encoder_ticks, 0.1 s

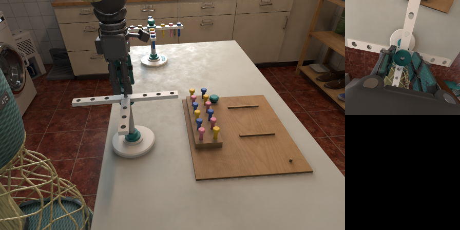R joints 140 25 55 124 -55 -61 80, 537 -2 229, 0 0 -100, -8 -100 0, 41. Torso joints 589. Base. Camera 624 -602 573, 6 78 -62, 99 -10 -2
3637,2330,2671,3460,1425,1352,2961,41,589,0,0,2048

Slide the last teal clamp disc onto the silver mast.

3635,2328,2669,3461,1422,1356,2962,32,589,0,0,2048
